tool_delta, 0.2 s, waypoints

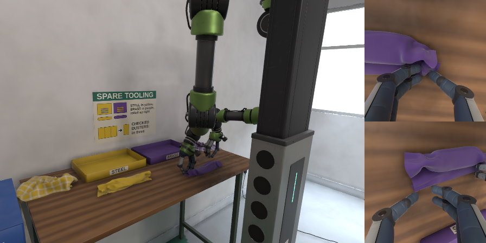R 185 453 1218, -25 94 -23, -70 -34 -62, 24, tips 0 -21 145, 12 20 147, -12 20 146. L 39 487 1061, 0 100 0, -74 0 -67, 13, tips 0 15 145, 12 -16 146, -12 -13 147. Base. Camera 1344, 1 21 98, 100 -4 0

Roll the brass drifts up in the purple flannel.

R500500499500500499501t500500500i500500500m500500500 L500497500500500500491t500495500i500502500m500505499 B500500500
